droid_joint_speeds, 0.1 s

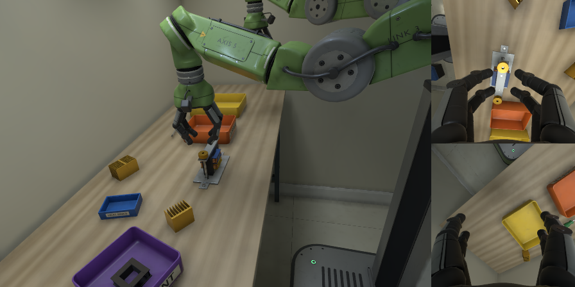R joints 36 -22 96 41 116 153 23, 408 -431 229, 0 0 -100, 55 84 0, 126, tips 18 -74 147, 18 74 147, -18 74 147, -18 -74 147. L joints -14 -24 76 56 54 -134 -106, 461 82 133, 1 -7 -100, 99 16 0, 36, tips 19 27 146, 18 -25 146, -18 -22 145, -18 22 145. Torso joints 769. Base. Camera 211 621 435, 32 -81 -49, -94 -31 -11

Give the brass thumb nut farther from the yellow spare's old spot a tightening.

[0.00, 0.00, 0.00, 0.00, 0.00, 0.00, 0.00, 0.00, 0.000, 0.000, 0.000, 0.000, 0.000, 0.000, 0.000, 0.000, 0.000, 0.000, 0.000, 0.000, 0.28, -0.19, 0.49, -0.09, 0.26, -0.56, 0.09, 0.52, -0.001, 0.014, 0.005, 0.000, -0.023, 0.005, 0.000, -0.023, 0.002, 0.000, 0.023, 0.003, 0.000, -0.001, 0.001, 0.01]
